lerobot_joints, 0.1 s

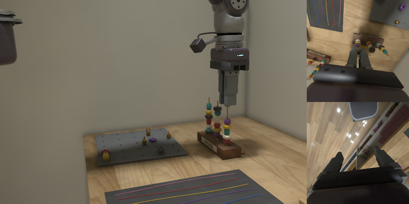R joints -13 4 41 115 0 19 13, 326 -126 221, 0 0 -100, 0 100 0, 94. L joints 45 57 15 67 0 42 0, 415 542 144, -1 -1 -100, -70 71 0, 12. Torso joints 820. Base. Camera 590 -124 291, -49 85 -21, 87 49 -4
{"right_j1.pos": -13.1, "right_j2.pos": 4.1, "right_j3.pos": 41.4, "right_j4.pos": 115.0, "right_j5.pos": 0.0, "right_j6.pos": 19.5, "right_j7.pos": 13.0, "right_grip.pos": 100, "left_j1.pos": 44.8, "left_j2.pos": 56.8, "left_j3.pos": 14.8, "left_j4.pos": 66.7, "left_j5.pos": 0.1, "left_j6.pos": 42.0, "left_j7.pos": -0.1, "left_grip.pos": 13, "t1.pos": 820.3, "forward.pos": 0.0, "left.pos": 0.0, "turn_left.pos": 0.0}

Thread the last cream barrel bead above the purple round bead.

{"right_j1.pos": -13.1, "right_j2.pos": 4.1, "right_j3.pos": 41.4, "right_j4.pos": 115.0, "right_j5.pos": 0.0, "right_j6.pos": 19.5, "right_j7.pos": 13.0, "right_grip.pos": 100, "left_j1.pos": 44.8, "left_j2.pos": 57.1, "left_j3.pos": 14.8, "left_j4.pos": 66.5, "left_j5.pos": 0.1, "left_j6.pos": 42.0, "left_j7.pos": -0.1, "left_grip.pos": 0, "t1.pos": 820.3, "forward.pos": 0.0, "left.pos": 0.0, "turn_left.pos": 0.0}
